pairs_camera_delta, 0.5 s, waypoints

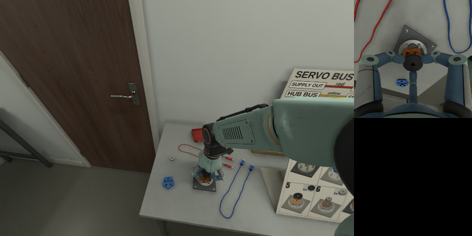R 124 237 589, 0 75 66, -13 65 -74, 38, tips 0 -27 132, 23 13 132, -23 14 132. Base. Camera 625, 0 -75 -66

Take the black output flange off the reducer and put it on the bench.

position x=+0 y=-13 z=-11 grip=-15 thumb thumb_x=+0 thumb_y=+4 thumb_z=-2 index index_x=-4 index_y=-3 index_z=-2 middle middle_x=+4 middle_y=-3 middle_z=-2
